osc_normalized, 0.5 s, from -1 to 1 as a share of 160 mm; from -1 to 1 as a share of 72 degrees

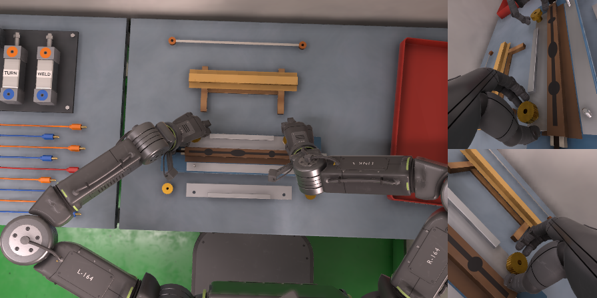R 455 -41 70, -1 0 -100, 99 14 -1, 35, tips 13 15 105, 20 63 106, 5 63 105, -8 34 55, -18 32 50. L 455 190 69, -2 2 -100, -55 84 3, 36, tips 12 -15 104, 20 -63 105, 5 -63 105, -9 -34 55, -18 -33 50. Base. Camera 300 108 1240, 11 1 -99, 3 -100 0

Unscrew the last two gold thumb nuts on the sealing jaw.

[0.005, 0.003, -0.009, -0.006, -0.003, -0.789, 0.41, 0.002, 0.040, -0.001, 0.000, -0.038, 0.000, 0.000, -0.034, 0.001, 0.000, 0.000, 0.000, 0.000, 0.000, 0.000, -0.001, 0.001, -0.005, 0.000, 0.003, -0.783, 0.37, -0.001, -0.031, 0.000, 0.000, 0.032, 0.000, 0.000, 0.032, 0.000, 0.000, 0.000, 0.000, 0.000, 0.000, 0.000, 0.000, 0.000, 0.000]
